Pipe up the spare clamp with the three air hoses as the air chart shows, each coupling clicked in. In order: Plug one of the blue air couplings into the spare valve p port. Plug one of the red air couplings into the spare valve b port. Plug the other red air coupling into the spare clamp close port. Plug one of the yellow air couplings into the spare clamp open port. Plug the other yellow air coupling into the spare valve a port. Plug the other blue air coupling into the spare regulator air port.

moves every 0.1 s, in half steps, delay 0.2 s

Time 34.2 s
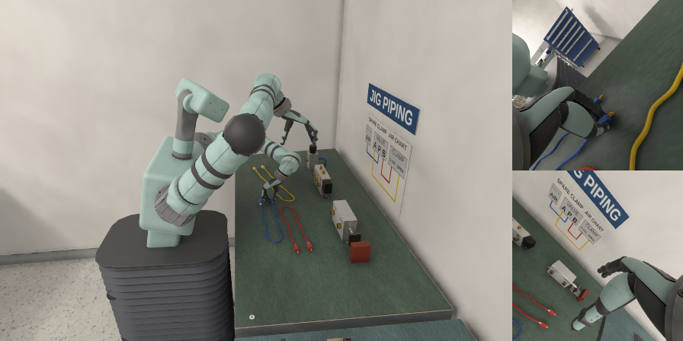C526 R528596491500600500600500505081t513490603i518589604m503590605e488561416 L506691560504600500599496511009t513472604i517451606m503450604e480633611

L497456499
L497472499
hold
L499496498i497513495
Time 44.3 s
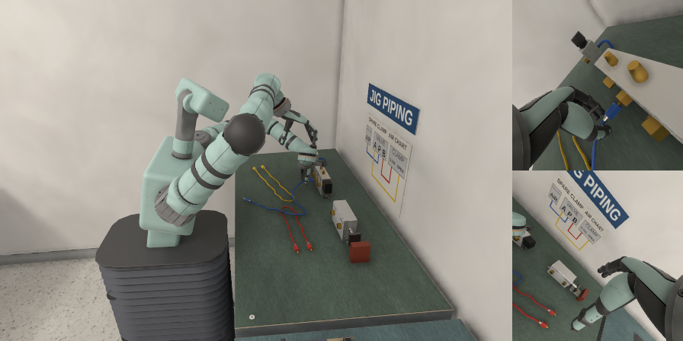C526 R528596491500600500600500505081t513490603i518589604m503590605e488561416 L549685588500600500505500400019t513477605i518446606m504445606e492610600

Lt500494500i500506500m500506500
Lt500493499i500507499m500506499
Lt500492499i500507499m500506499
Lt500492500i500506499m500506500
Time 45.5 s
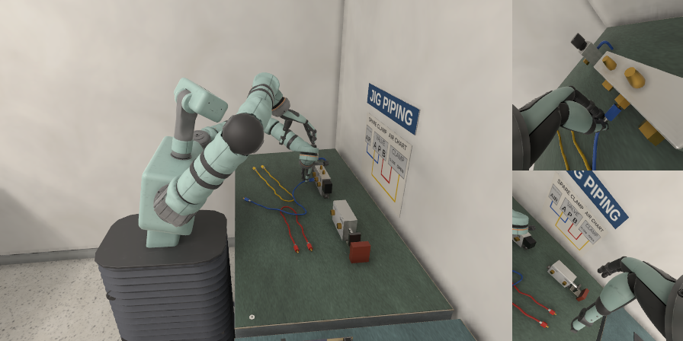C526 R527596491500600500600500505081t513490603i518589604m503590605e488561416 L550684588499600500506500400000t511468605i517458605m502457606e493610598

L508496499
L497496499
L492496497
L490496498
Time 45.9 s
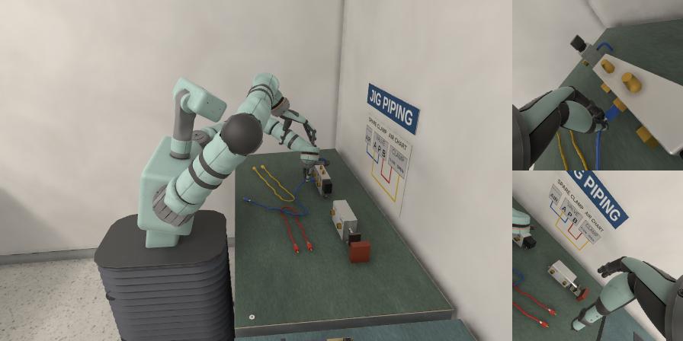C526 R527596491500600500600500505081t513490603i518589604m503590605e488561416 L551684588499600500505500400000t510469606i518458605m504457606e493610598

L490496498
hold
hold
hold
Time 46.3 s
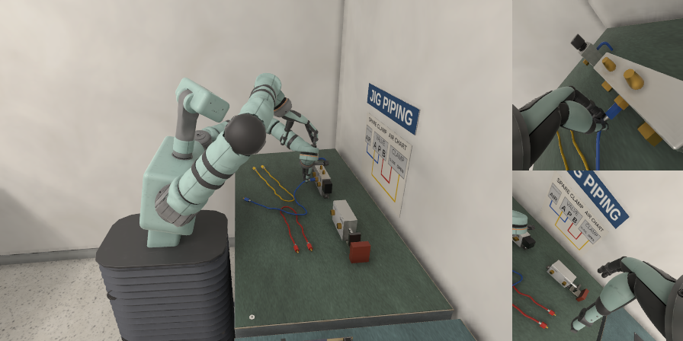C526 R528596491500600500600500505081t513490603i518589604m503590605e488561416 L550684588500600500505500400000t510469606i518458605m504457606e492609599

R499512468498504501500t500502501i500498501m500497500 L497496497t507462479i496524486m500514492
R503530437498510501500t500508501i500492501m500492500 L497494499t505472487i498516492m500508495
R506542416500518500500t500511501i500489501m500488500 Lt503493496i500497499m499495498
R507550403500522500500t500512500i500488500m500488500 L497490497t502508499i501486500m499486499
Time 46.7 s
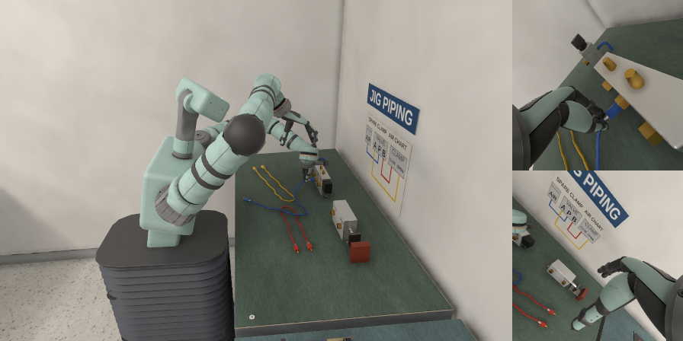C526 R528598488500600500600500503081t513490603i518589604m503589605e488562414 L550684588500600500505500400000t510469606i518458605m504457606e492609599

R508554396500526500500t500512500i500489500m500488500 L491472495t502512499i501484499m499485499
R509554393500530500500t500512500i500489500m500488500 L486452489500502500500t502513499i499485499m500489500
R509554393498532501500t500514500i500488500m500488500 L484452459500510500500t501507500i499494500m500496500
R509556393498534501500t500513500i500489500m500488500 L486464425500522500500t500502500
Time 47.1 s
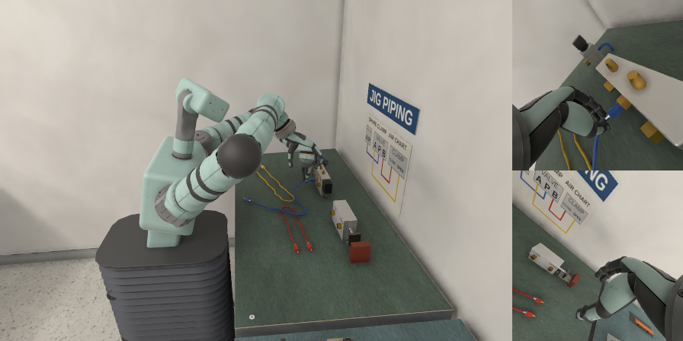C526 R530609468500600500599500487058t513504604i518574605m503575605e485568398 L550681588500600500505500400015t512474604i519448605m503446605e491608599

R511558392498536501500t500505500i500497500m500498500 L487478398500532500500t500499501i500501501
R511558392498536501500t502522494i500485497m500492498 L486488386501538502500
R510556395500534500500t500501500i500496500m500496500 L487494383501544502500t500499500i500501500
R510554395499532498500t501509498i500492498m500495499 L487496383498550501500
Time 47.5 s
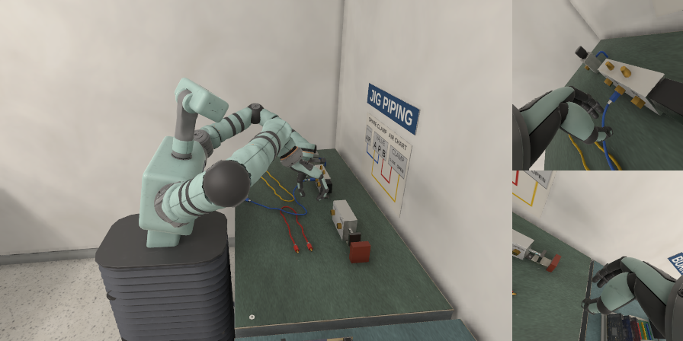C526 R532622444500600500593500462032t513517605i518562606m503562605e479576385 L547674573500600500490500401027t513480604i518441605m503442605e493602596

R509552397497528499500t502523490i499483494m500489497 L485498384497552499500e528506455
R508550405498524501500t499496501i500503500m500500501 L486498386500552500500e528506450
R507544418497518499500i500508502 L488498389498554501500e527506447
R505536432497512499500 L487498388498556501500e524504446
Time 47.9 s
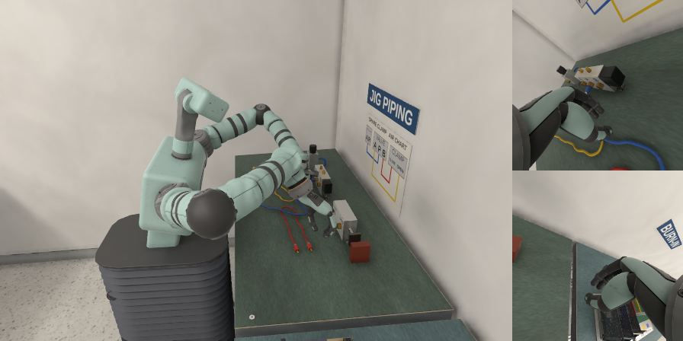C526 R535635421500600501581501441009t514531602i517550603m503556604e471585374 L544673546500600500454500411025t513479604i518442605m503442605e499601585

R503518463t500492502m500502500 L487496388497554499500e522508446
R500502489500502500500 L488496389497552499500e520510443
L487498388498550501500e519512435
L486498386498548501500e516514434
